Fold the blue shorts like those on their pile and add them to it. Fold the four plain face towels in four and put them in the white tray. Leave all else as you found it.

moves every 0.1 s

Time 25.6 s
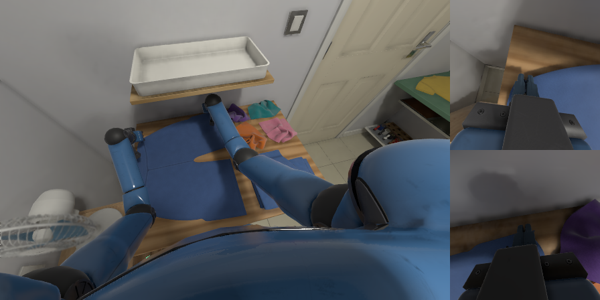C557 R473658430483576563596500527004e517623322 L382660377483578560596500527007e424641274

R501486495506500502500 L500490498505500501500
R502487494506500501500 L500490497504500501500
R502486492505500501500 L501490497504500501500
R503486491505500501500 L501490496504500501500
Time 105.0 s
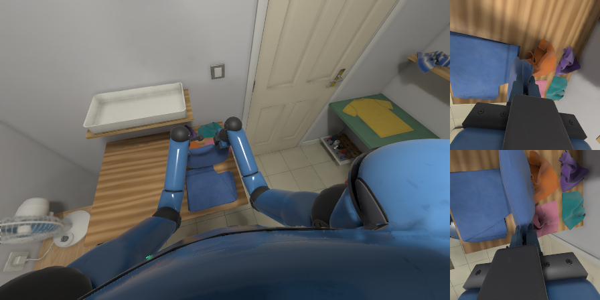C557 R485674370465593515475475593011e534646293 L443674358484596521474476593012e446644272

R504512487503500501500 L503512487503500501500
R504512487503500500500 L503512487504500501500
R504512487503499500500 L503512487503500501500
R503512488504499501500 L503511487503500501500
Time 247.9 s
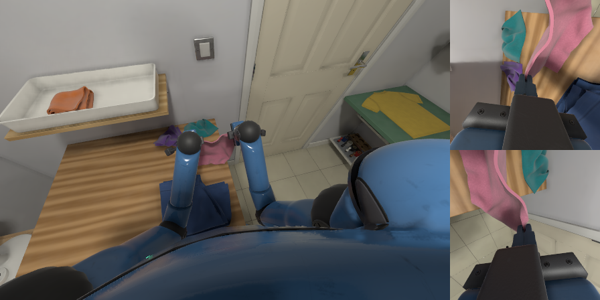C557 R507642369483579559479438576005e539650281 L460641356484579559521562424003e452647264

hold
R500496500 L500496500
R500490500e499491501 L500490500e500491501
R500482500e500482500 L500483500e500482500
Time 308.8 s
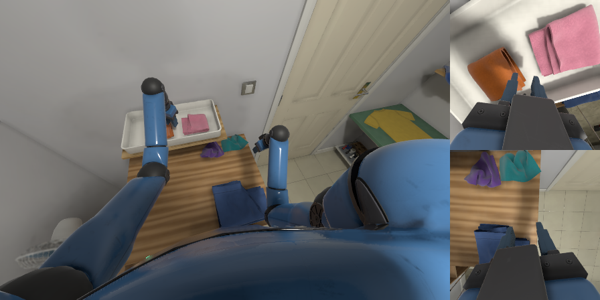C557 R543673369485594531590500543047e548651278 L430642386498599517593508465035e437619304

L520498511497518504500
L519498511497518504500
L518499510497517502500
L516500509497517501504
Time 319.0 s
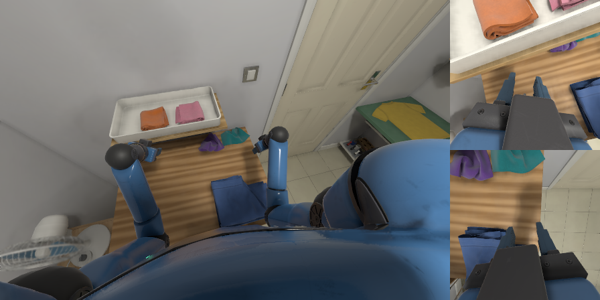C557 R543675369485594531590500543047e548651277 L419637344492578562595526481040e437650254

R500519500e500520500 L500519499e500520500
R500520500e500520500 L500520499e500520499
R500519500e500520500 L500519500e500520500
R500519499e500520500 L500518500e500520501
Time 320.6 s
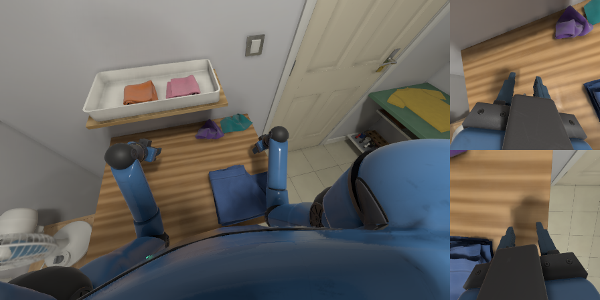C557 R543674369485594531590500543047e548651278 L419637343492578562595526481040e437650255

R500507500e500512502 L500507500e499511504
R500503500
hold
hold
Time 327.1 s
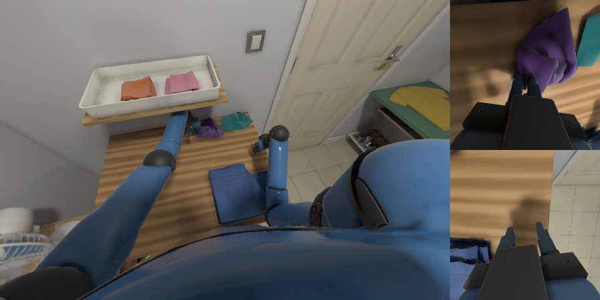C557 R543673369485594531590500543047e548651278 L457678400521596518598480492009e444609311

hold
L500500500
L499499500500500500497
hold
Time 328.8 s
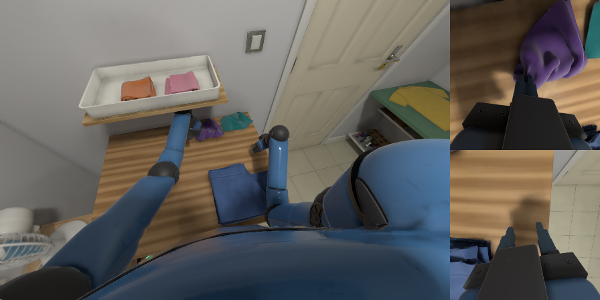C557 R543673369485594531590500543047e548651278 L455678396510597522598493484004e445619304

L494497489504506509500
L493497488504506510500
L492497488504506510500
L491497488504506509500
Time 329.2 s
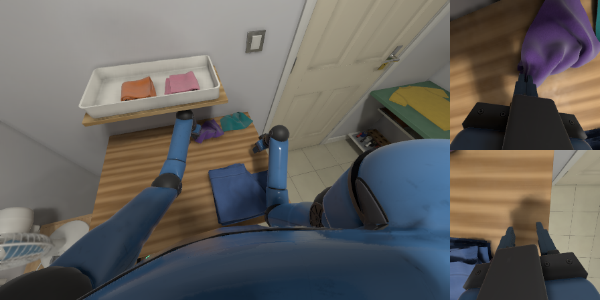C557 R543673369485594531590500543047e548651278 L452676391499596527597508475004e447627296

L491497488504506509500
L492496487504507508500
L492496486503509507500
L491495485502510506500
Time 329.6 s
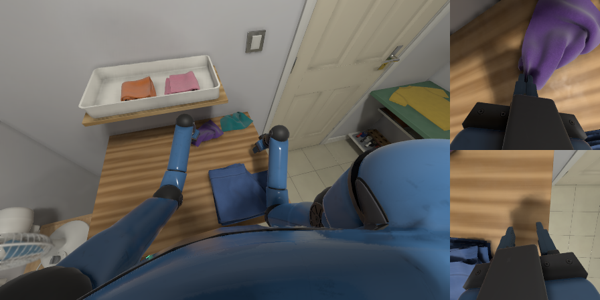C557 R543673369485594531590500543047e548651278 L448675385491594533591521465004e447634288

L489494485502510505500
L489494484502510505500
L489494483502510505500
L488494482502510506500
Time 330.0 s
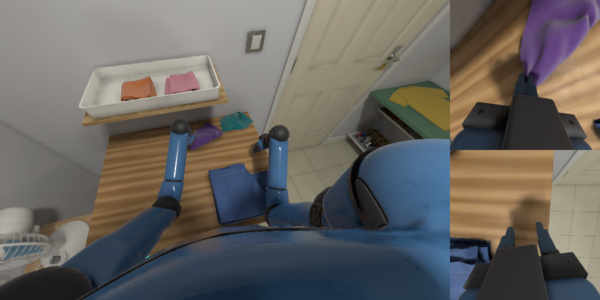C557 R543673369485594531590500543047e548651278 L443672378489592538583529453004e445640279

L487493482502510506500
L486492482502510505500
L485492482502510505500
L485492482502510505500
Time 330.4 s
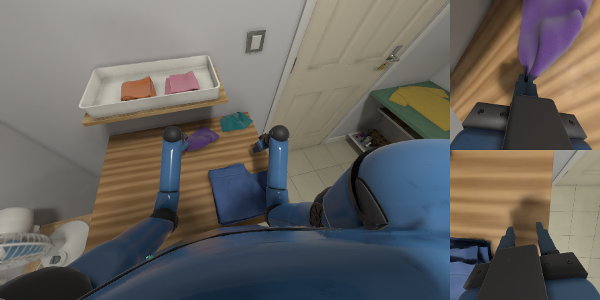C557 R543673369485594531590500543047e548651278 L437669370488590543572537442004e443645271

L484492482501510505500
L483491481500509505500
L481490480499509505500
L480490480499509505500
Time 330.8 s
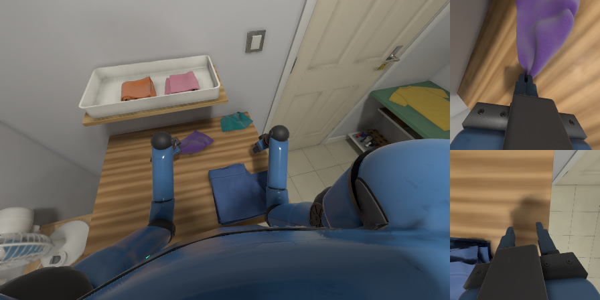C557 R543673369485594531590500543047e548651278 L430665361488589545560542432004e441647264

L479490481499508504500
L479489481499508504500
L480490483499508504500
L482491485499507504500
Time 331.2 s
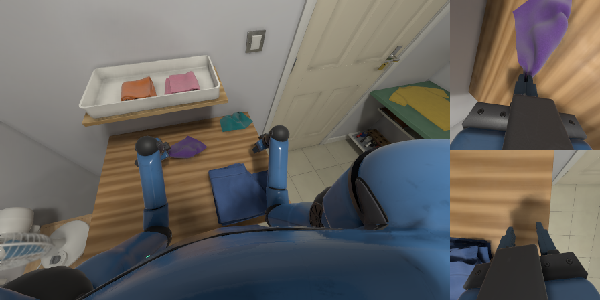C557 R543673369485594531590500543047e548651278 L422660354488588545550545426004e439649259

L485492488499505503500
L488493490500504503500
L490495492500503502500
L493496494499503502500
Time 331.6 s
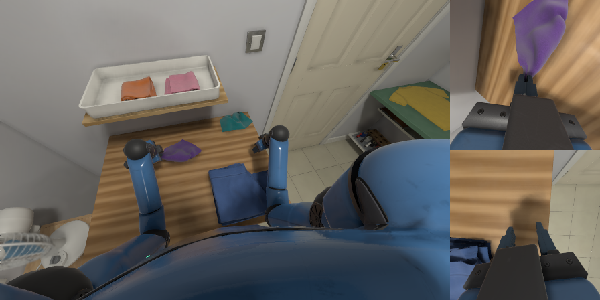C557 R543673369485594531590500543047e548651278 L415657348488588546542546422004e437649257

L496498496
hold
hold
hold
hold
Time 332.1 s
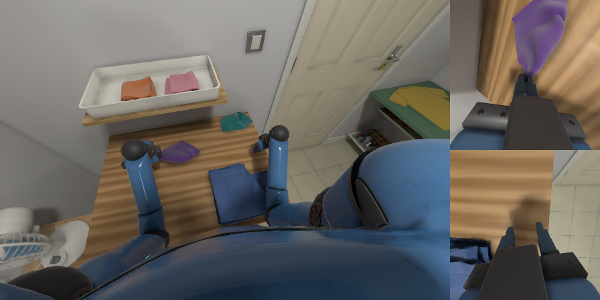C557 R543673369485594531590500543047e548651278 L414657347487588545540546421004e437649257

R497496501500499499500 L500500499
R492492502501497498500 L500500497501499500500
R487487503502495498500 L499501495501499499500
R484483504502493497500 L499501493500499499500
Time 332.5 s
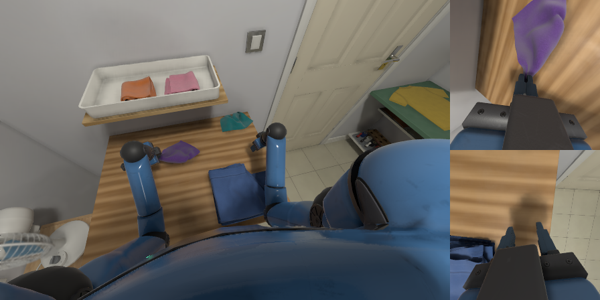C557 R539669370486594532587497548047e547651280 L414657346488588546542546422004e437650255

R480479506502491496500 L500502491500498499500
R477476507503490495497 L500502490500498499500
R474477507504489494500 L500502489500498499500
R473480506504489494500 L500503488500497498500
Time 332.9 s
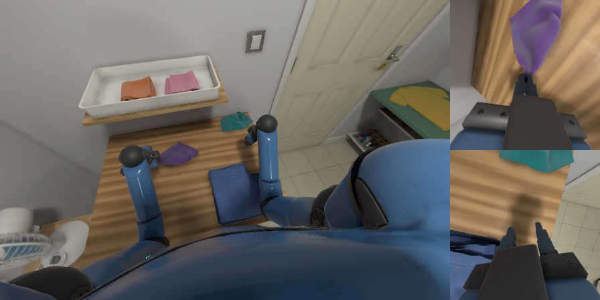C557 R528660373489593534578487561044e544649286 L414658341488588545545546423004e438651251

R474485504503488494500 L499504487501497498500
R475490504503487494500 L499504487501497499500
R475495503503487495500 L500503488500497499500
R476496503503488495500 L500504488500497498500
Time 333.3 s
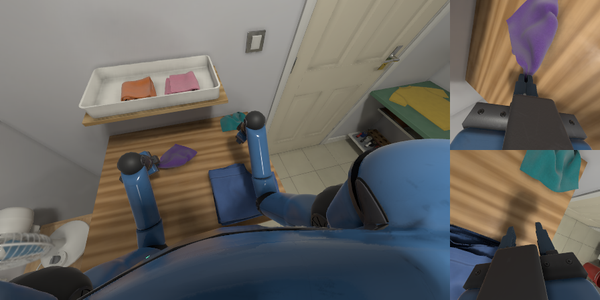C557 R517656374490593537564477574044e540648290 L414660336487588545550545426004e439652246

R476497502503488495500 L499504489500497498500
R476498502502487495500 L499504489501497499500
R477498502502487495500 L500504489501497499500
R477497502503487495500 L500505488501496498500
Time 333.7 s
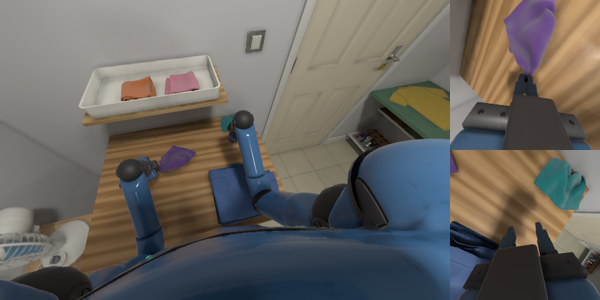C557 R507655375491592538546470584044e536647291 L414662331487588546554545429004e441652240

R478498501503487495500 L499505489501496498500
R478498500502487495497 L499506489501497498500
R478498500502487495500 L499506489501497498500
R479498501503488495500 L500506489502496499500
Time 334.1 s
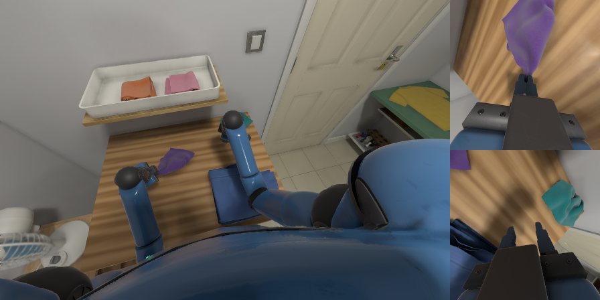C557 R497654375490591540526464589043e532646293 L413664326488588547559544433004e443653234

R480499500503488495500 L500506489502496499500
R480499499502487496500 L499506489501497498500
R481499498502488496500 L499506490501497498500
R483499498502489496500 L500505491501497499500
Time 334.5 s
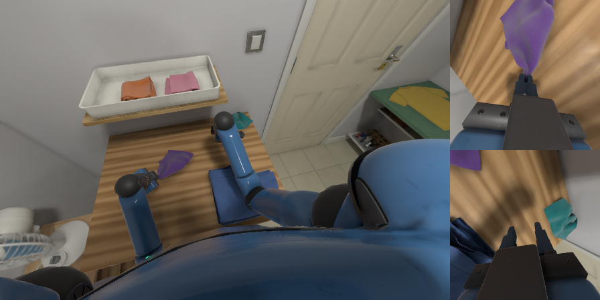C557 R488654375489590541507459591041e529645293 L413667322487587548563544436004e445652227

R486499498502490496500 L500505492501497499500
R490499498502492497500 L499504494
R492500498501494498500 L499503495500498499500
R495500499500496498500 L500502497
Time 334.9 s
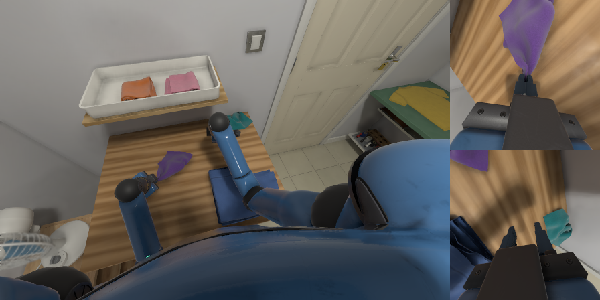C557 R484654374488590542494457590041e527645293 L413669319487587548566544439004e446652224

R497500500 L500502498
L500501499
hold
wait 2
L500499500501500500500
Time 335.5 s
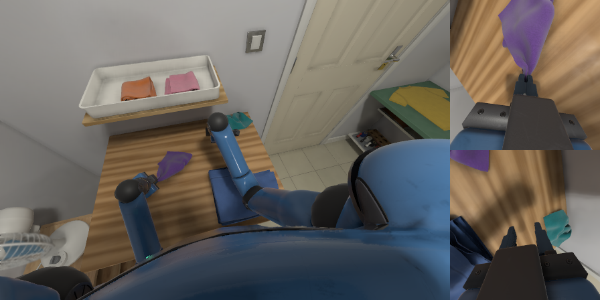C557 R483654374489590542493457590041e526645293 L413669319487587548566544439004e447652223

R501500500
L500500500
hold
hold
hold
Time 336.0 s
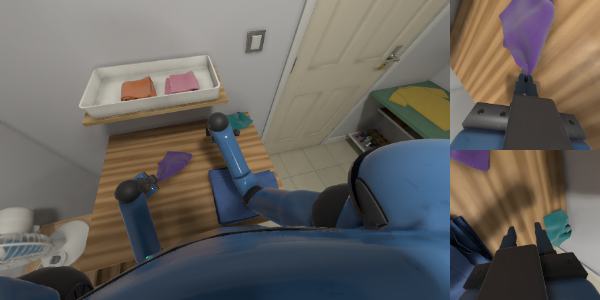C557 R484654374489590542494457590041e527645293 L413669319487586549566544439004e447652223

B498503500
B494511500
B489521499
R498498497501500500500 B484529499
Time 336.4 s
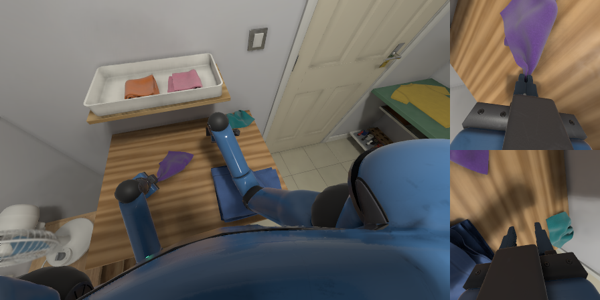C557 R483654374488590541494458590041e527645294 L412669318487587548566544439004e447652223

B482532500
B483530500
B488522499
B494511499
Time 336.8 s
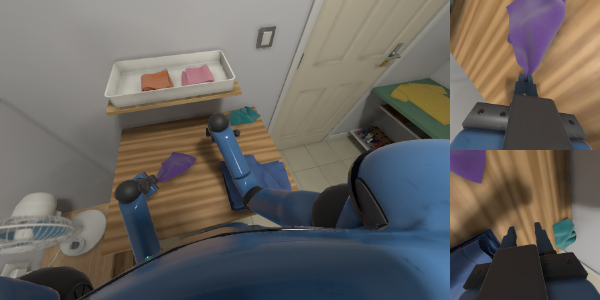C556 R484653374489590543493457590041e528645294 L414669319487586549566544439004e448652224

hold
hold
R501500501
hold
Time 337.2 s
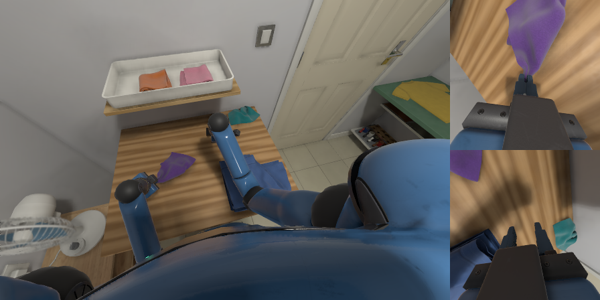C557 R483654374488590542494457590041e526645292 L413669318487587548566544439004e446652222

hold
hold
hold
hold
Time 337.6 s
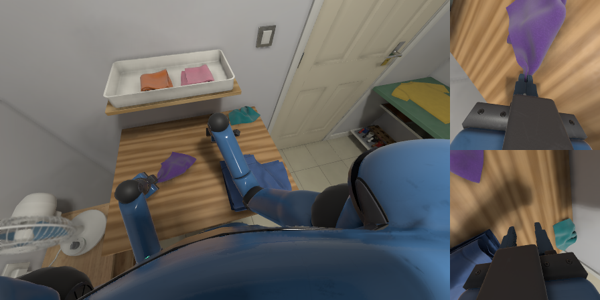C557 R484654374488590542494457590041e527645293 L413669319487586549566544439004e447652223

R496500500500498499500
R491500498500495499500 L500501500
R486500497500492498500 L499502500500499499500
R482500497499490497500 L499502500500498499500
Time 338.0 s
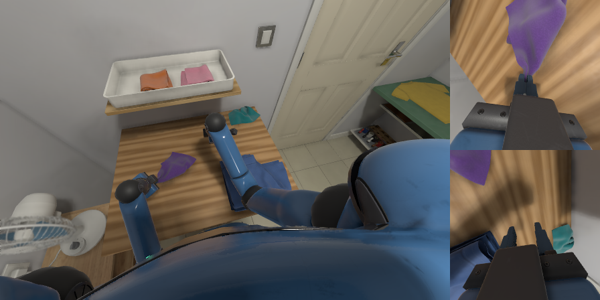C557 R479654373487590541484457589041e525644294 L413670319487587548567544440004e447652223

R477501497499487496500 L499502500500498499500
R473502496499484495500 L500503500500498499500
R471502496499483495500 L500503500501498499500
R471503496500484495500 L499503500501498499500
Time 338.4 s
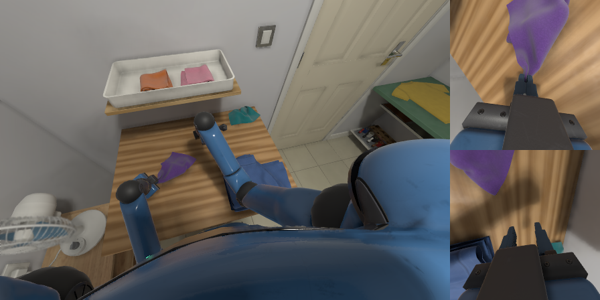C557 R467655371485592536461461583041e520642296 L413671319487586549569543442004e447652222

R471504496500484496500 L499503499500498499500
R472504496499483496497 L499502499500498499500
R472504497499483495500 L500503500500497499500
R472505496499484495500 L500503500500497499500
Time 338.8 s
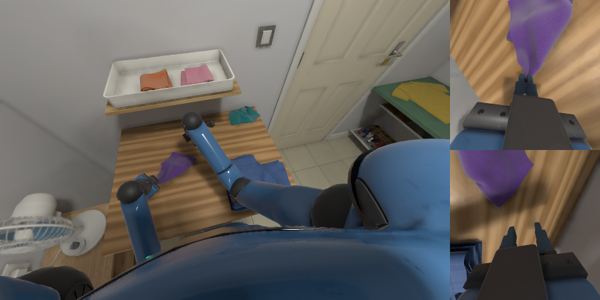C557 R454657370483594531438465571041e514638298 L412673319486587548572542444004e447652222

R472505496499484495500 L500503500500498499500
R473506497499483496500 L499503500501498499500
R473508497498483496500 L499503499501498498500
R473510496498484495500 L500503499
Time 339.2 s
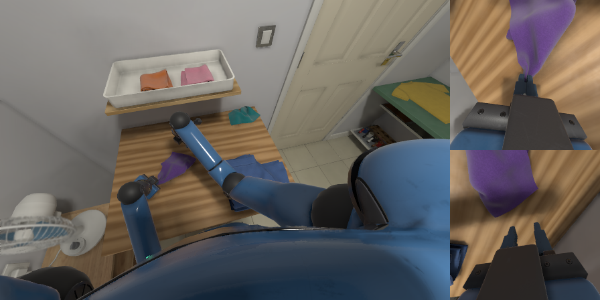C557 R442660368483596524420472553038e507633301 L412674319487587548574541446004e448652221

R473512497498484495500 L500503499500498499500
R473514497497483496500 L499503499500497499500
R473515497497483496500 L499503499500498499500
R475516497498484496500 L500503499501498499500
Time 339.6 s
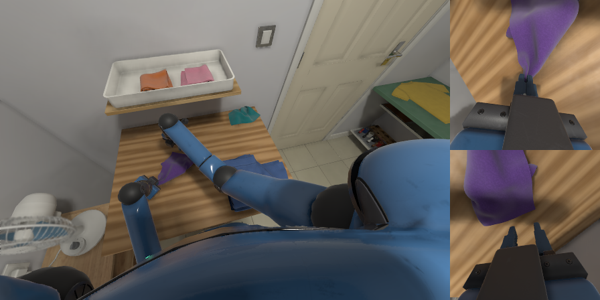C557 R430667367485598516407481532038e499626305 L412675318487587548576540449004e448652221

R478514498499487496500 L500502499501498499500
R482512499499489497500 L500502500500498499500
R487509499499491498500 L500501500
R491506499499494499500
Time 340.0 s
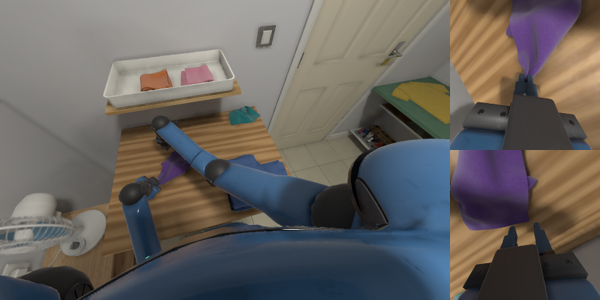C557 R423672366488598512402486517038e492619308 L412676318486587548577539450004e448651220

L500500499
R499500500
R500500500500500500500
hold
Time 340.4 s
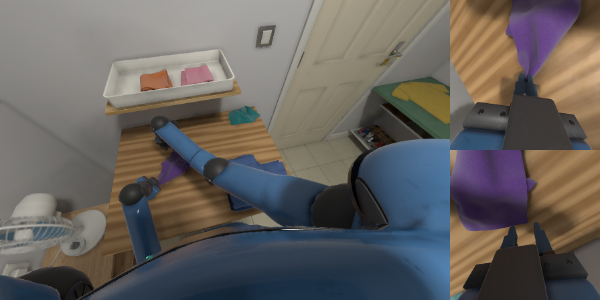C557 R422673366487599512402486516038e491617308 L412676318486587548577540450004e448651220

hold
hold
hold
R501504499500501498500
R500508499501501497500
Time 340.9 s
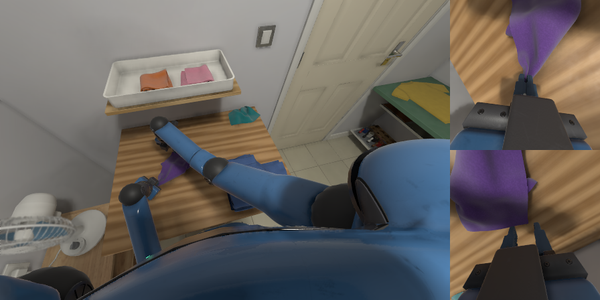C557 R422674366489599512402488516038e491617308 L412676318486587548577540450004e448651220

R499511498501502495500
R499514497500502494500
R499514498500502494500
R500514498501503495500
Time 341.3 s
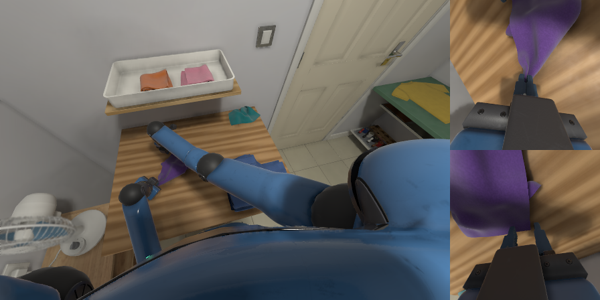C557 R422680365498599513402496520038e487611309 L412676318486587548577540450004e448651220

R500512499501502496500
R500509499500501496500
R499504499
hold
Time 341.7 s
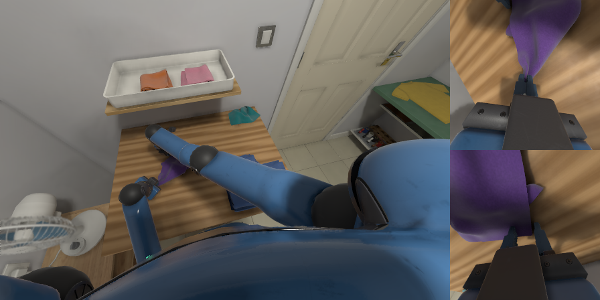C557 R422684365503599513402500521038e482603311 L412676318486587548577540450004e448651220

hold
hold
hold
R500501500
R500503500
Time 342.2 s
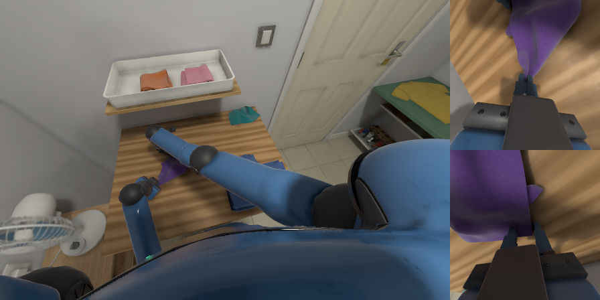C557 R422684365503599513402500521038e482603311 L412676318486587548577540450004e448651220

R501504500
R500504500
hold
hold
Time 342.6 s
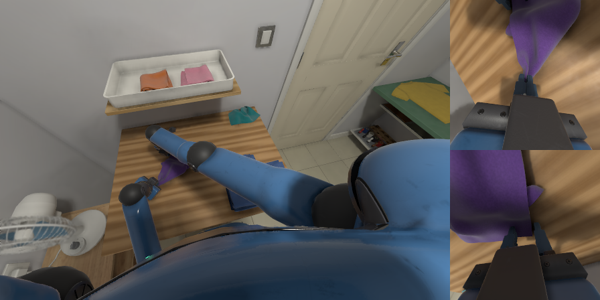C557 R422684365503599513402500521038e480599312 L412676318486587548577540451004e448651220

R501504500500501500500
R501504500500501500494
R501503499
R502503499500500500492
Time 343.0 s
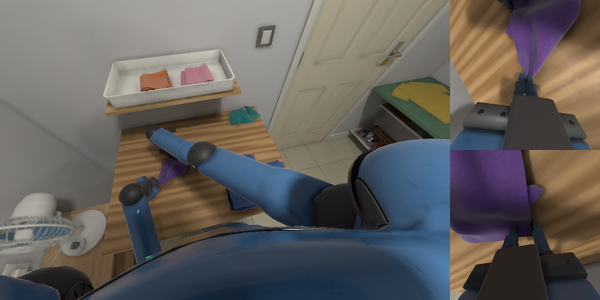C557 R422684365504599513402501522030e480599312 L412676318486587548577540450004e448651220

R502503499500500501494
R503503499500500501492
R503504499
R503504500500500500496
